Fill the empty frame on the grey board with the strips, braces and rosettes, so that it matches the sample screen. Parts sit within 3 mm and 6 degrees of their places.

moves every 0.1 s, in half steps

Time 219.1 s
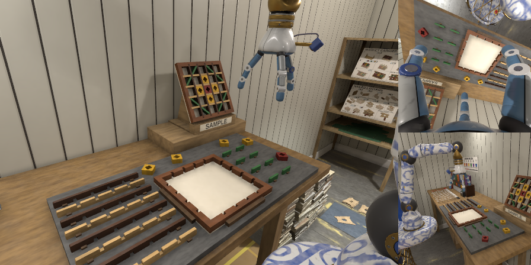C523 R548530404500600501414501449142t500418647i571541647m429541647e567475325

hold
R494500494500502500500t500506500i495497500m505497500
R483500483500506500500t500512500i490494500m510494500
R467502467500512500500i490494500m510494500
R456506454500518500500t500509499i491495499m509495499
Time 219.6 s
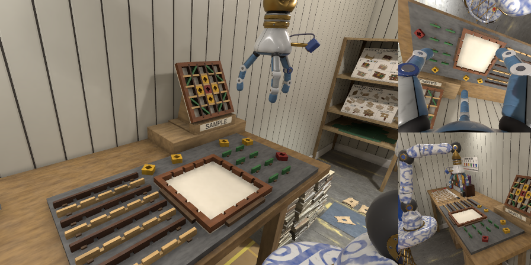C523 R542531399500600501411501455124t500429647i561535647m439535647e568474322

R449510446500522500500t500506500i491495500m509495500
R446514445500524500500t500506500i490495500m510495500
R446518445498526501500t500506500i490494500m510494500
R447520447498524501500t500507500i490494500m510494500
R447522447498524501500t500507500i490494500m510494500
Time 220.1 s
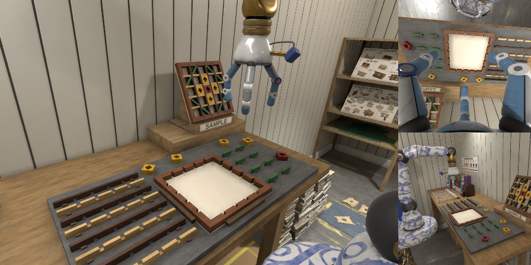C523 R528535383501600501403501477097t500439647i547527647m453527647e572473315

R447526447498526501500t500508500i490494500m510494500
R450526448498526501500t500508500i490494500m510494500
R450528448498524501500t500509500i490494500m510494500
R450532450500524500500t500509500i489494500m511494500
R450534450500524500500t500509500i489494500m511494500
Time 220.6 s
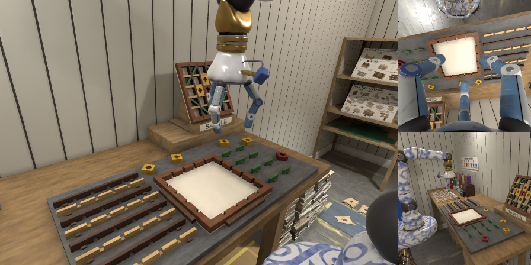C523 R514544369501600501400501501066t500452647i532519647m468519647e572473313

R453534451499524503500t500512500i489494500m511494500
R453536451499526503500t500512500i489494500m511494500
R453538453500526500500t500512500i490494500m510494500
R452540454500524500500t500512500i495497500m505497500
R453542453499524503500t500512500i496497500m504497500
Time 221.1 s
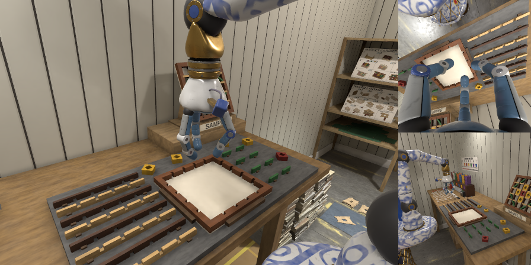C523 R500555355501600501403501525034t500470647i519511647m481511647e568473314

R456542454499524503500t500512500
R459544455500524500500t500506498i490494496m510494496
R457548456500526500500t500502500i499500500m501500500
R460550459499524503500t500504499i496498498m504498498
R463550462499524503500t500502501i504502501m496502501
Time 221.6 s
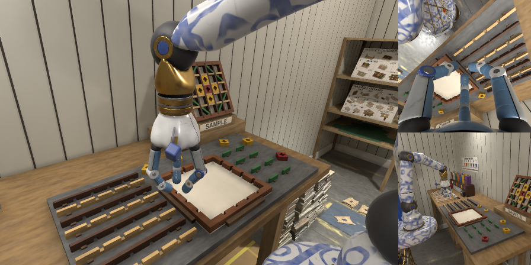C523 R489568343501600500412501547020t500480646i514508646m485508646e560475315

R466552463501524502500
R468550469501522502500
R473550471501520502500
R476554475500520500500
R479556478498520501500
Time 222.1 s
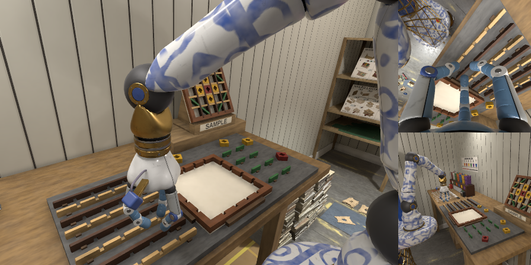C523 R481583335501600500424501564024t500480647i517510646m483510646e549478317

R483556483499520503500
R490548489501516502500
R493544492501514502500
R496536495500512500500
R499524498500508500500
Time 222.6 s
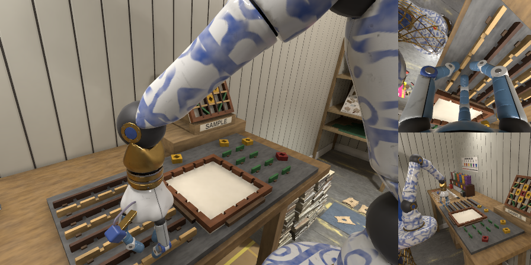C523 R478595332501600500433500575024t500480647i517510646m483510646e540481318

R500514500501504502500
hold
hold
hold
hold
R495508504
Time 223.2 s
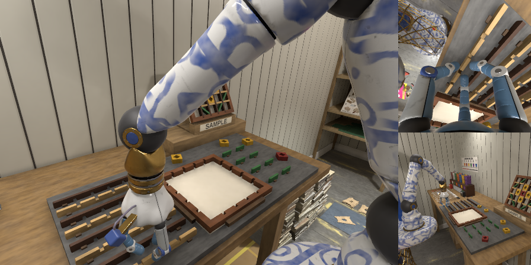C523 R478596332500600500434500575024t500480647i517510646m483510646e539482318

R492516507501502502500
R494522506
R499522503t500503500i498499501m502499501
R500518500t500505500i496498501m504498501
R500514500t500505500i496498500m504498500
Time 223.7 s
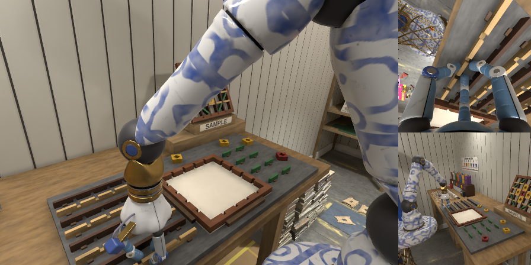C523 R477602333499600501435499576019t500484647i516509647m484509647e535484319

Rt500505500i495497500m505497500
Rt500505500i495497500m505497500
Rt500500499i495497500m505497500
Rt500500499i494497499m506497499
Ri499499499m506496499
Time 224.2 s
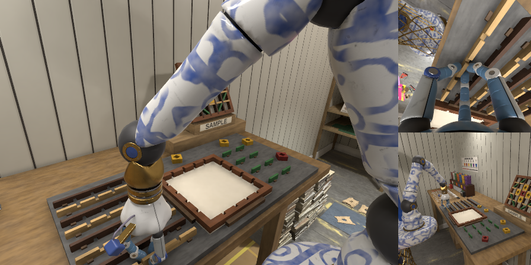C523 R477602333499600501435499576009t500484647i509506647m491506647e535484320

Rm506496499
Ri499499499m501499499
R500498500t500510495i488492493m510493492
R500484500t500518491i478487485m520487484
R503468501t500524486i473484478m526483477
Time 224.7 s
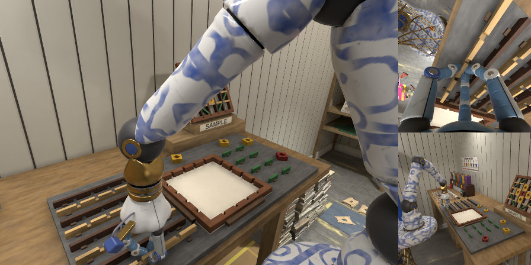C523 R477601333499600501435499576004t500485646i506504645m495504645e536483319

R506460506
R511458513
R528462530499500498500
R545470548497500497500
R557480565
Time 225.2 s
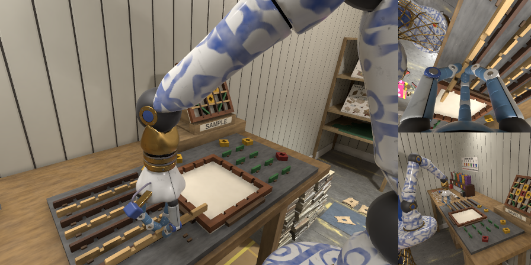C523 R484590342500600499435500576002t500486646i505504645m495504645e545479320

R567488574497500497500
R570494577
R571498579499500496500
R571498579499500496500
R570500577499500496500
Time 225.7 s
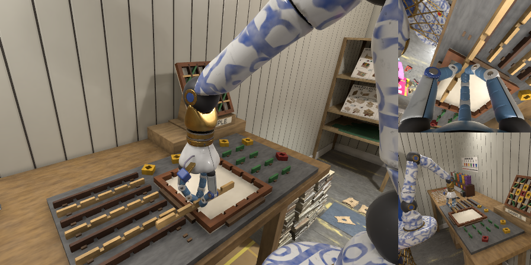C523 R504589363502600497435503576002t500486646i505504645m495504645e553478324

R570502577
R567504574499500498500
R559508564497500497500
R550512557496500495500e488510526
R539516543
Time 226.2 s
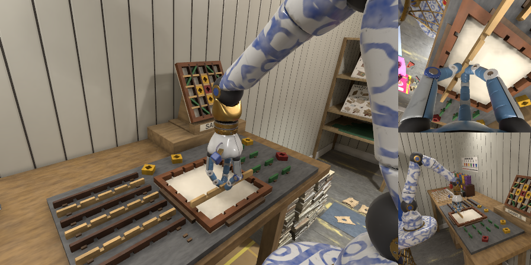C523 R520591381504600494435507575002t500486646i505504645m495504645e554479331

R527520529
R516520515
R505518507
hold
R500502500
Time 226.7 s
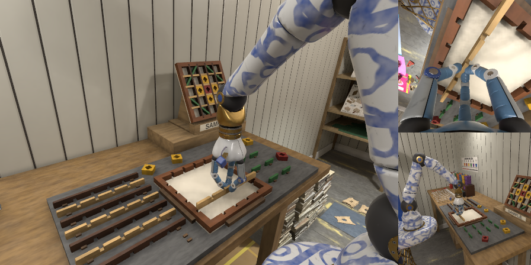C523 R523596384505600494435507575002t500486646i505504645m495504645e552481335

hold
hold
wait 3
R500506500497500499500
R502512499496502499500
R502512499501502502500
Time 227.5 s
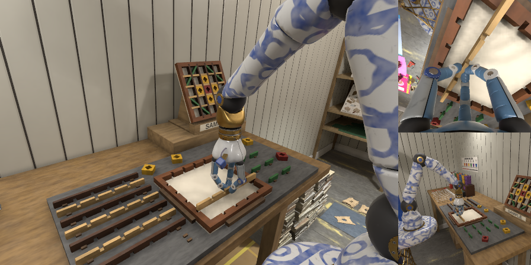C523 R523597384505600493435509576002t500486646i505504645m495504645e551481336

R502506499506500504500
R500502500
R499502503m524484479
R497502503
R497502503
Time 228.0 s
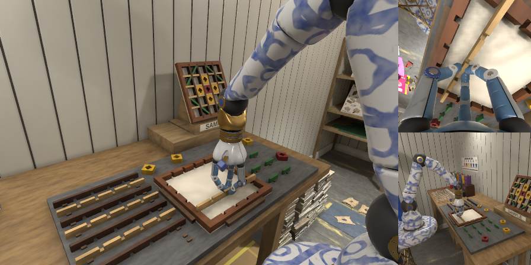C523 R523598385503600495435506576002t500486646i505504645m495504645e551481336

R498502501503500501500
R502502499504500505500
R502502499
R502502499503500501500
hold
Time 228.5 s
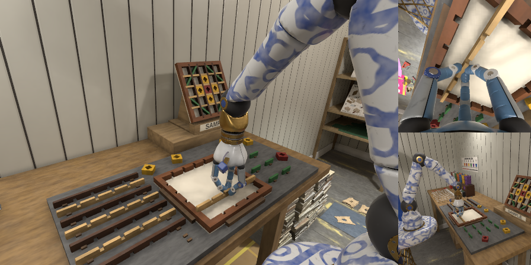C523 R523599385501600497435503576002t500486646i505504645m495504645e552481335

hold
hold
R500504500
R500508500t500517491i481488486m519488485
R500510500t500506497i493496496m507496496
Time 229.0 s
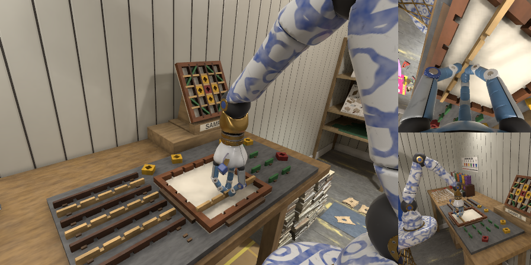C523 R523599385501600498435502576002t500486646i505504645m495504645e552481335

R502510499t500499500i501500500m499500500
R502510499t500499500i501501500m499501500
R500510500t500501499i499500499m500500499
Rt500500499i500499499
Rt500497499i502501499m498501499
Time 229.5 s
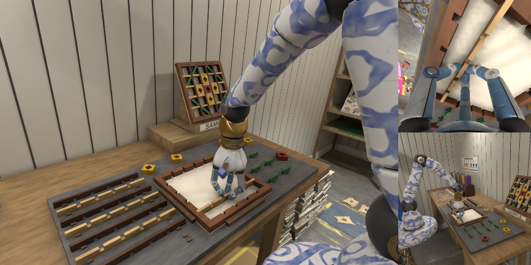C523 R523602385501600498435503576007t500484646i507506645m493506645e551482337

Rt500492500i509504501m491504501
Rt500492500i509504501m490504501
Rt500496501
R500498500t500501501i504502501m495502501
R500486500t500503501
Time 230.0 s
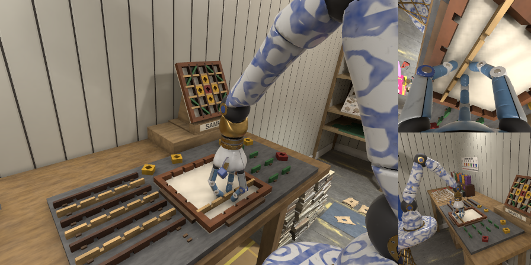C523 R523602385501600498435503576025t500477647i516510646m484510646e551482337

R497470499t500502500
R487464492t500502500
R473464484
R454470472503498501500
R435476462505498502500
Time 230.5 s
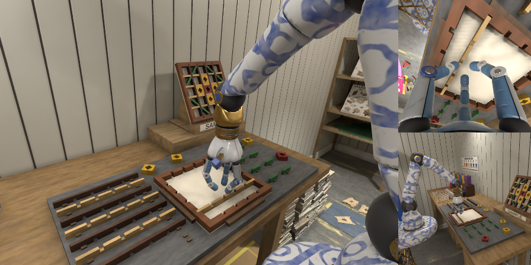C523 R517593381501600499435501576024t500480647i517510647m483510647e553479331

R424486455
R414492450
R410496449
R409498448
R412500449
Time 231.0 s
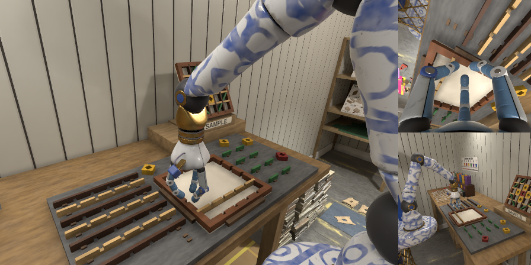C523 R494591367500600500434500576024t500480647i517510647m483510647e546481327

R412500449
R414502450
R419506452
R430510459
R439512465
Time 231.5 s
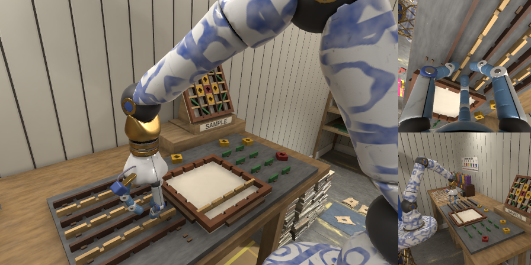C523 R471592354501600500434500575024t500480647i517510647m483510647e533486325

R452516473
R467520480
R483520489
R494516496
R498508501
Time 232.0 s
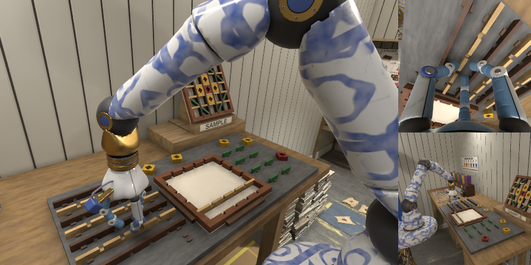C523 R463597349500600500434500575024t500480647i517510647m483510647e527490325

hold
hold
R502500499
hold
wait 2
R502506499
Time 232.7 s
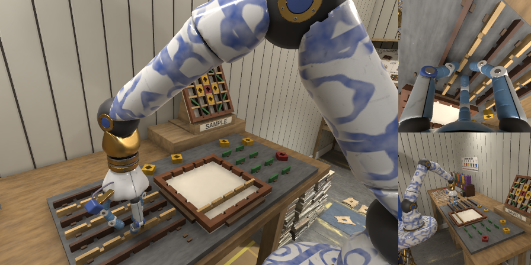C523 R463598349500600500434500575024t500480647i517510647m483510647e527490325

R502512499501500502500
R502516499
R502516499t500503500i498498500m502498500
R500512500t500506500i496497500m504497500
R500508500
